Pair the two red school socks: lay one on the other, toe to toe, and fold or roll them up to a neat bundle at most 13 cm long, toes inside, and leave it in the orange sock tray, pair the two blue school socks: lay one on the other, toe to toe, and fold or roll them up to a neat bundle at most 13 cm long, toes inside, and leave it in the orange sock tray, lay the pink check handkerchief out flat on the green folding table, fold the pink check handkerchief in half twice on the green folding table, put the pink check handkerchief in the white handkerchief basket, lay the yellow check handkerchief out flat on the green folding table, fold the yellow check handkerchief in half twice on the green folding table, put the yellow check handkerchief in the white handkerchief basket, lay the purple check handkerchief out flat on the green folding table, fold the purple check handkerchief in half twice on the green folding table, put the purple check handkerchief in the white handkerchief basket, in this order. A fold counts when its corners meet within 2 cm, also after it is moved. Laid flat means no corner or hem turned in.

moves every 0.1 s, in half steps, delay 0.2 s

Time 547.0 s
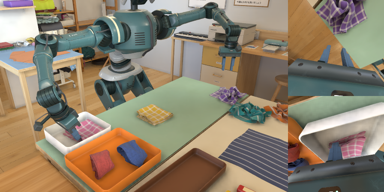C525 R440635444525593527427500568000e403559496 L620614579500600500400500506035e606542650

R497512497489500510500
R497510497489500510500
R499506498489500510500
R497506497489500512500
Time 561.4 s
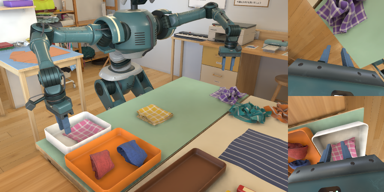C525 R430624440507600507427500568031e397549502 L620614579500600500400500506035e606542650

R507498504500496498500
R515496508500492498500
R520496511500490498500
R524496512501488496503
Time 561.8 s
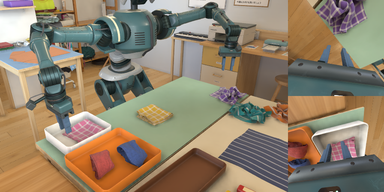C525 R431624441507599508426500567031e397549502 L620614579500600500400500506035e606542650

R529494516501484496500
R531492516501482496500
R536492520500480494500e498506501
R540494522500478494504
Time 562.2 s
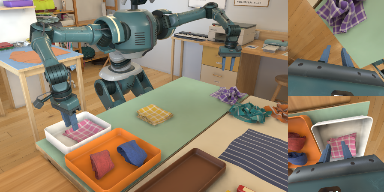C525 R436623443508599509420501560034e397548502 L620614579500600500400500506035e606542650

R544494523501476494500
R546494524502476492500
R549496525500474492500
R549496525500474494504
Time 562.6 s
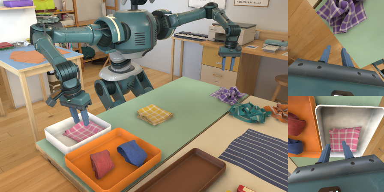C525 R444621448511599511412505546038e397549502 L620614579500600500400500506035e606542650

R549496525501474494500
R547498524502474492500
R547498524500474492500
R549498525500474492504
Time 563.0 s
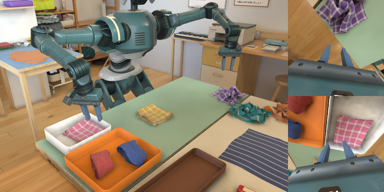C525 R455620453513598513405509528042e398551501 L620614579500600500400500506035e606542650

R551498525500474492500
R549500527500474494500
R549502525500474492500
R554502524499474489504
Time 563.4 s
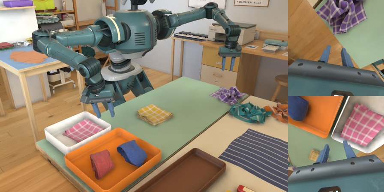C525 R467620459516597517401516506046e400554498 L620614579500600500400500506035e606542650

R556502524496476491500
R559504527496476491500
R560506525497476489500
R560506523497474489504
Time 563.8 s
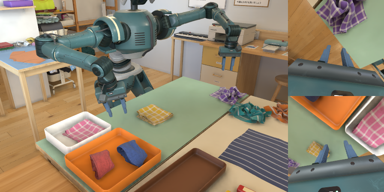C525 R478620465519596518403522487050e403559495 L620614579500600500400500506035e606542650

R558508525496474491500
R557510527496476491500
R556510524499476489500
R552510523499476489504
